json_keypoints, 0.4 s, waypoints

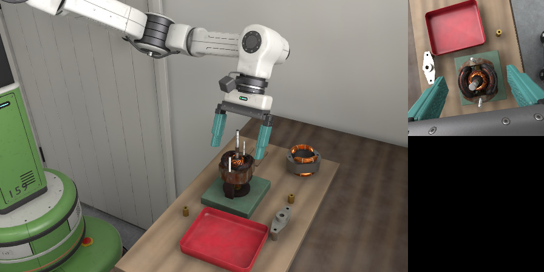R 763 212 156, 10 -44 -89, -98 -22 0, 94. Camera 1235 -387 677, -58 61 -54, 74 68 -3
{"arm": {"points": [751.1, 264.9, 262.9, 818.9, 224.3, 156.2, 707.7, 199.5, 155.8]}}

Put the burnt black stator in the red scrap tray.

{"arm": {"points": [751.1, 264.7, 203.1, 818.8, 224.2, 96.2, 707.6, 199.3, 95.9]}}
